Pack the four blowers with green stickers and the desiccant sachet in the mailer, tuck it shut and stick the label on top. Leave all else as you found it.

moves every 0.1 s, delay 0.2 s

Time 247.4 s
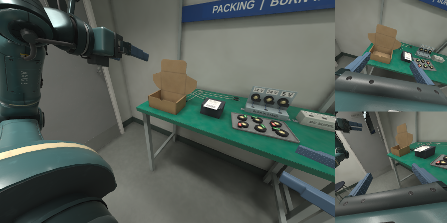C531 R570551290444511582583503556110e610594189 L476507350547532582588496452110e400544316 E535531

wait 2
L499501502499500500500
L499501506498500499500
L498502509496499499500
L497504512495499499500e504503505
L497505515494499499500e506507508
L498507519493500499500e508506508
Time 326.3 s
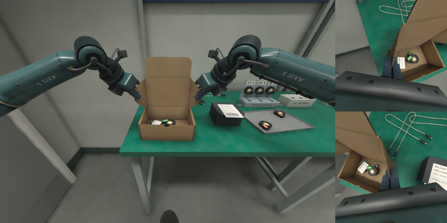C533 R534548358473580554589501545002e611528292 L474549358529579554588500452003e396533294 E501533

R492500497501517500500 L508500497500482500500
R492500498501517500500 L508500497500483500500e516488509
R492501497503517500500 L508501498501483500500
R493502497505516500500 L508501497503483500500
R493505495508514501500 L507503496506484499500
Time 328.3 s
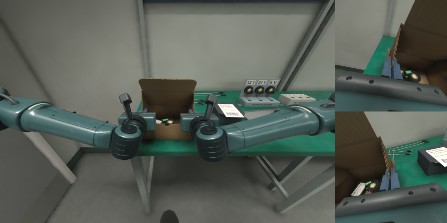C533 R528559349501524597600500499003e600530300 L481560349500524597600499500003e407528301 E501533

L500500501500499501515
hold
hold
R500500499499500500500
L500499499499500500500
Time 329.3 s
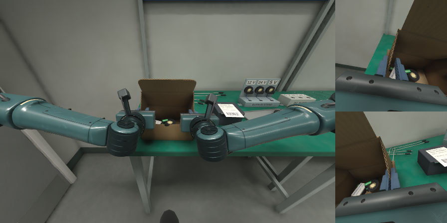C533 R528559349501524597600500499002e601530300 L481557346502529596600501498026e406526300 E501533

L499477485491514505500
L499476484491515505500e476483472
L499476484491515506500
L500477486491515506500
L500476489491515506540
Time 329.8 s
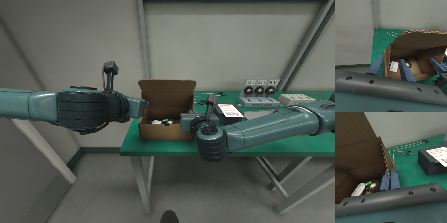C533 R528560349501524597600500499002e601530300 L480545338521545587596509472045e394518288 E501533

L500475493493515506540
L501475496494516506540
L502476500495517507540
L503475505496517507540
L504475510497517507536
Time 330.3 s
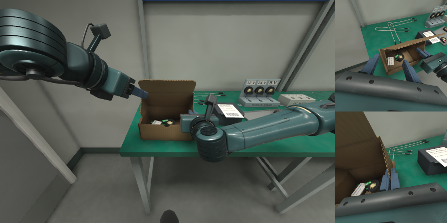C533 R528560349501524597600500499002e600530300 L480532334537560571582514445070e388514278 E501533

L504475513498517507500
L504475514499517507500e512491509
L504476515499517507500
L505477515499517507500
L506480516499517507500
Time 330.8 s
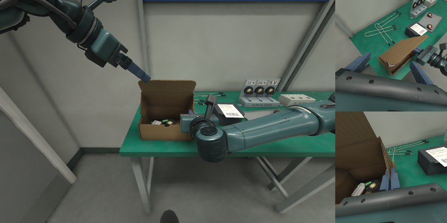C533 R528560349501524597600500499002e600530300 L482518340549568554558520421110e391511281 E501533

L509486516499516507500
L512492516499516507500
L517502516499516507500
L521511516498516508500
L523518516498515508500
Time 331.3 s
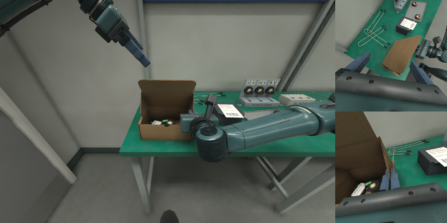C533 R528560349501524597600500499002e600530300 L487510349554577535528523407110e404507290 E501533

L524521514498513507500
L519518511498509505500
L512512507499506503500
L506506503500503502500
L502502501500501501500
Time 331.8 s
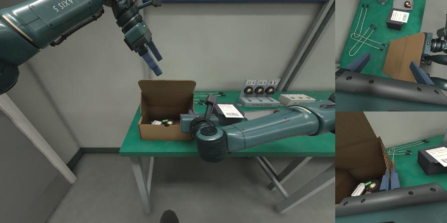C533 R528560349501524597600500499002e600530300 L498519356551584519502521402110e420508300 E501533

hold
hold
L499504494500501500500
L498510488
L498515485498501500500
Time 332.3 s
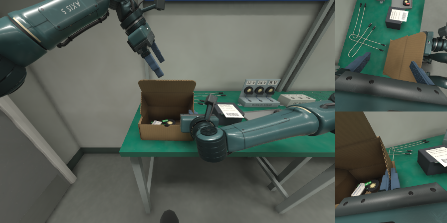C533 R528560349501524597600500499002e600530300 L499520356550585518500521402110e423508301 E501533

L499519484496501500500
L500522486494501500500
L500525490493501500500
L500527494492500501500
L500528498490500501500
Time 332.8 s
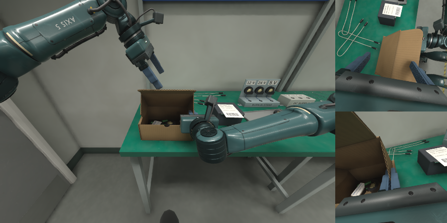C533 R528560349501524597600500499003e600530300 L498529349551585512498514401110e416513301 E501533

L500528501489501501500e505510506
L500528504489501500500
L500525506489500500500
L499523506488500501500
L500520505487500501500
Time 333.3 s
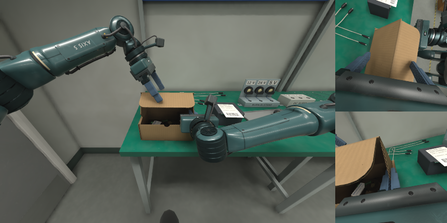C533 R528560349501525597600500499002e600530300 L499543348551586494498494400110e417519304 E501533

L500517503487500501500
L500513502490500501500
L500509502494500501500
L500506502497500500500
hold
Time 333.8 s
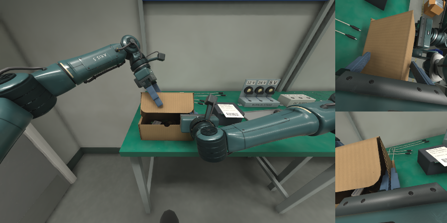C533 R528560349501525597600500499002e601530300 L498550350550583474498472404110e424524308 E501533

hold
hold
R500500500501500500514
hold
hold
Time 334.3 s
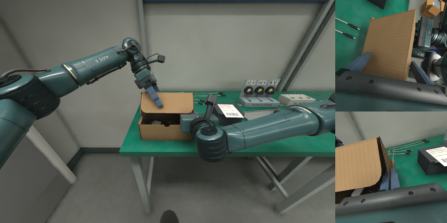C533 R528560349501525597600500499003e601530300 L498551350550582472498469405110e425525308 E501533

hold
R500501496498500500500
R500501490495501500500
R500500481492502500500e497493501
R500501470488503500500e493482501
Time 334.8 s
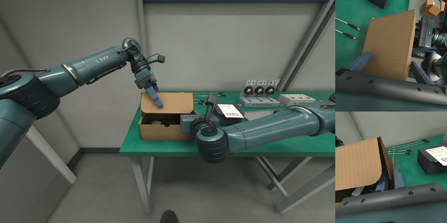C533 R528560347501526597600500499016e600530300 L498551350550582473498470405110e425525308 E501533

R504501469486506499500e490473500
R510499477487510498500e488470498
R518495488489513497500e493471494 L500501501502500500495
R527489497491514496500e502468486 L500503501505500500500
R535483504494512498500e517473477 L500505502507500500495
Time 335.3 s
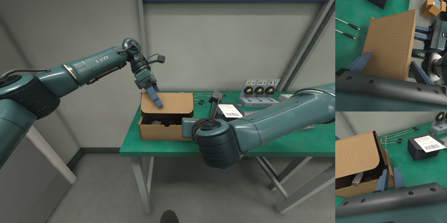C533 R531560334512546588599497488016e596520300 L498552350550582473498470405110e425525308 E501533

R540477510497509501500 L500506502508500500495
R542476514499506503500 L500506502508500501495
R540476514500504503500 L500505502507500500495
R532480511500503503500 L500504502505500500495
R524485508501502502500 L500503501503500500495
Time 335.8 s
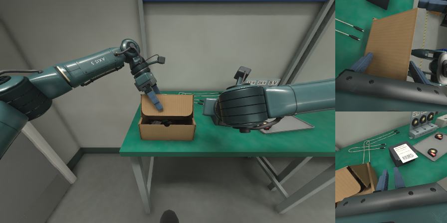C533 R551549338527553581596496471016e608511288 L498554350550585483498482402096e421526307 E501533

R514492505501501501500 L500501501502500500495
R505497503 L500501501501500500496
hold
hold
hold
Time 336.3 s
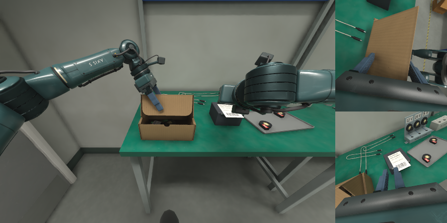C533 R560543341527553580595499469016e618513279 L499554351550585486498485401088e419526307 E501533

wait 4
L500502500502500500500
L500504499505500500500
L499506498507500500500
L499508497509500501500
L499509498509499501500
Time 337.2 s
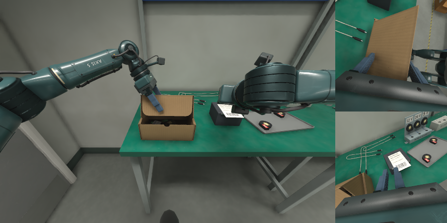C533 R560543341527553580595499469016e618513279 L499555350550586490498490401088e418526306 E501533

L500509498508500500500
L500509498508500500500
L500509497509500500500
L499509498509500501500
L499509498508500501500
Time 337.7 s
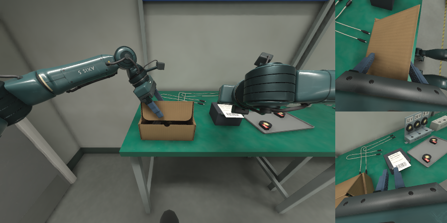C533 R560543341527553580595499469016e618513279 L498559349550586505498507400088e411527303 E501533

L500508498506500500500
L500507499505500500500
L500505499
hold
hold
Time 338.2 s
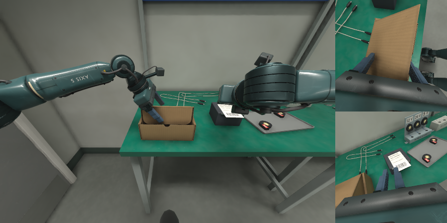C533 R560543341527553580595499469016e618513279 L499561348551585517498520402088e407528301 E501533

L500502497497500500519
L500502495495500500500
L500501493494500501500
L500501495494500501500
L500500497
L500499497e500496499
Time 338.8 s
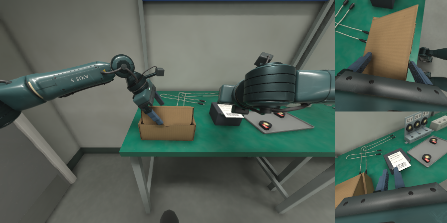C533 R560543341527553580595499469016e618513279 L498562346550586513498516401107e407528301 E501533

L502493495
R500500500 L505487492
L504484484
L501484475
L500484471
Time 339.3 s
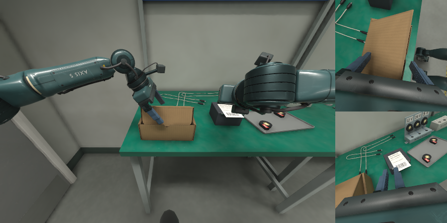C533 R560543341527553580595499469016e618513279 L499558344550586510498513401107e408525301 E501533

L500488472
L500500478
L499512485
L500519490
L500522492
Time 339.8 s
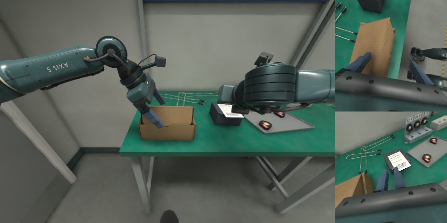C533 R560543341527553580595499469016e618513279 L499553330550586510498513401107e404522297 E501533

L500521494
L500518496e497504499
L500514498
L500511499
L500510499499500500500
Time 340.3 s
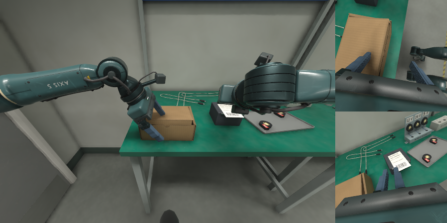C533 R560543341527553580595499469016e618513279 L499563326550586510498513401108e401525296 E501533

L500509499
hold
L500502500
hold
hold
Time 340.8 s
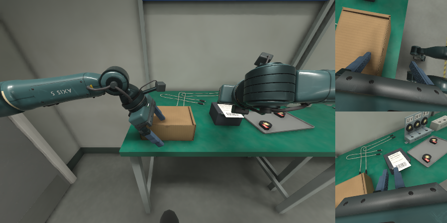C533 R560543341527553580595499469016e618513279 L499567326550586510498513401108e401527296 E501533

L500493500499500500460
L500483501499500500460
L499471504500497500460
L499464509499494500460
L498467517497489500460
L497474524497485500460
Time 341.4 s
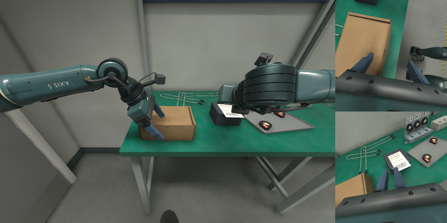C533 R560543341527553580595499469016e618513279 L499560327550586510500512401089e401524296 E501533

L496480527497483500460
L496482527496482501460
L496483527496482501460e513484502
L496483527497483500460e513484501
L497484525497484500465
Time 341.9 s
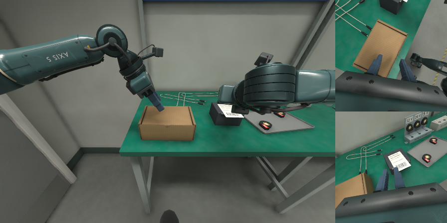C533 R560543341527553580595499469016e618513279 L497546339545587518527506404044e407517297 E501533

L497486522497485500500
L497489516498489500500
L498492511499493500500
L499496506499496501500
hold
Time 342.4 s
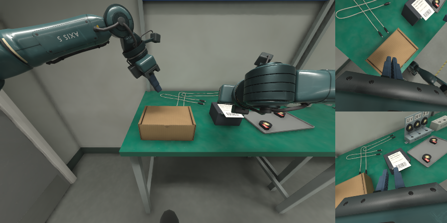C533 R560543341527553580595499469016e618513279 L496538352539589524553500415000e413510298 E501533

hold
hold
R500498500e499494499 L500498500
R500492500e499488499 L500492500e498492500
R500484500e499483500 L500484500e499485500
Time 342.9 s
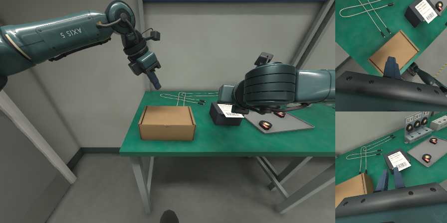C533 R560543341527553580595499469016e618513279 L495537353537589525556500417000e415509299 E501533

R500478500e499479500 L500478500e499479499
R500474500e499476500 L500474500e500476499
R500473500e499476500 L500473500e500476499
R500476500e500478500 L500476499e500478500
R500479500e500478500 L500479500e499479500
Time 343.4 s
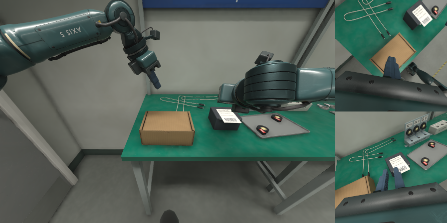C533 R560542341527553580595499469016e617512279 L495536353537589525556500417000e415509299 E501533

R500483500e500479501 L500483500e498480500
R500490500e500486501 L500490500e498486500
hold
hold
hold
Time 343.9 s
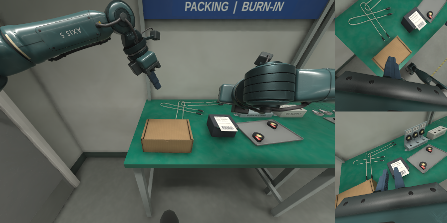C533 R560543341527553580595499469016e617513279 L495537353537589525556500417000e415510299 E501533

hold
hold
B500501500
B501506500
R500500500 L500500500 B501513500
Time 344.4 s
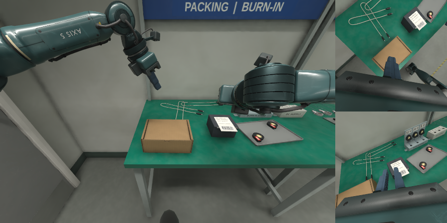C533 R560543341527553580595499469016e617513279 L495537353537589525556500417000e415510299 E501533

B502519500
B502524500
B502529501
B502532501
B503534500
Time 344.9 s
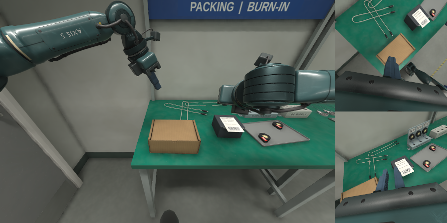C533 R560543341527553580595499469016e619513279 L495537353537589525556500417000e416509299 E501533

B503534500
B503533500
B503530501
B503526500
B502522500
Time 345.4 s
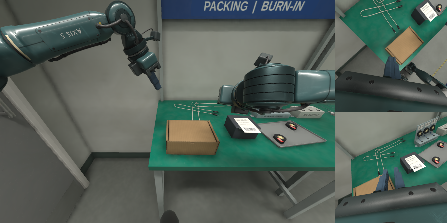C533 R560543341527553580595499469016e619513279 L495537353537589525556500417000e417510299 E501533

B501516500
B500510500
hold
hold
B500500500
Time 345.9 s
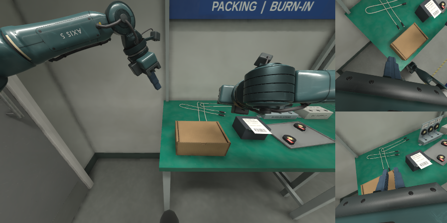C533 R560543341527553580595499469016e618513279 L495537353537589525556500417000e415510299 E501533

E490501
E465503
E433507
E410509
E404510
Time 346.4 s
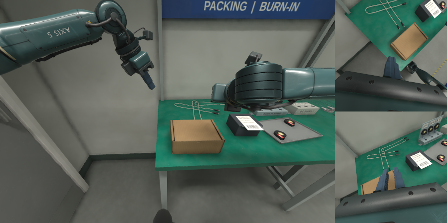C533 R551543345521553582597499476016e613512288 L486537352535589528562500422000e410509292 E496533

E421508
E451505
hold
hold
hold
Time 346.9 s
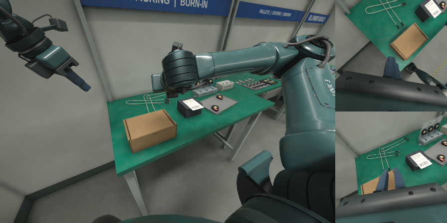C536 R501542355486553584599499517016e581512327 L438536335521589540588500453000e393509249 E473535

hold
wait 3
R499502500499500500500
R498506499498499501500
R497510498495497501500
R495515497493496501500
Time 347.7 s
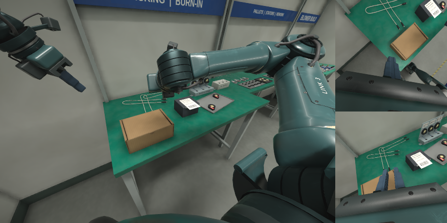C536 R498543355485554583598499519016e579512329 L437536334521589540589500454000e393509248 E472536

R494520495491495502500
R492523493489495504500e506517504
R491527491487494505500
R491529489485493505500
R490530486484492507500e511521500
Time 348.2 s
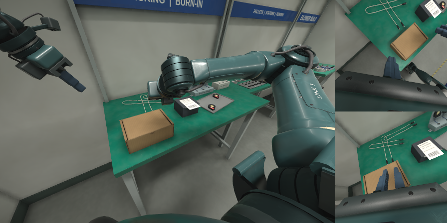C536 R495553352475565572596507527016e581517330 L437536334521589540589500454000e393509248 E472536

R490530484482492508500e512526500
R490530482481493510500e513526498
R490528481481494511500e516524496
R491526479480494513500e517525493
R492522480480495514500e520524491
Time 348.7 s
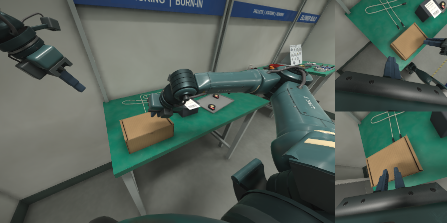C536 R490569344456579543589531533016e587529330 L437536334521589540589500454000e393508248 E472536

R493518481480497516500e520523489
R495514483481500517500e520523486 Le500499500
R497510488482502518500e520520484
R500506492483504519500e521515481
R503503498484506519500e522513479
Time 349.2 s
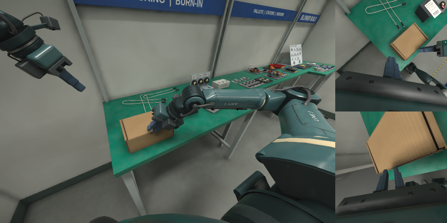C536 R486580334432572512573566520016e597542325 L437536334521589540589500454000e393508248 E472536

R506501503486508519500
R510501509488511518500
R514500515489513516500e519501478
R519499520491515515500e518497478
R523500523494517514500e517490479
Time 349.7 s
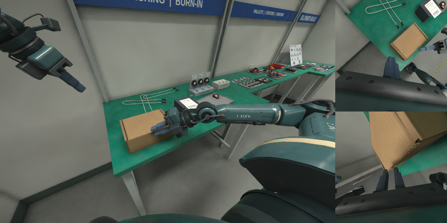C536 R489581336412546508546588490016e609547314 L437537334521589540589500454000e393508248 E472536

R528501527496519512500
R531503528497519509500
R534504529499519507500
R537505530500520506500e507479488 Le500500500
R538506529501520503500e503477492
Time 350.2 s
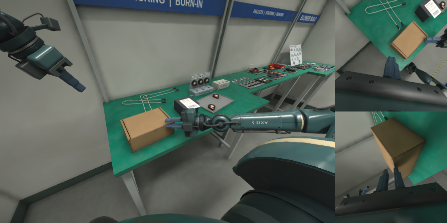C536 R504581349410527535517594471016e617542303 L437536334521589540589500454000e392508248 E472536

R541507529502520502500e501474495
R539502525504518501500e500475496
R536500520505516499500e498477498
R534500518505515498500e496480500
R532500516505514497500e494482502
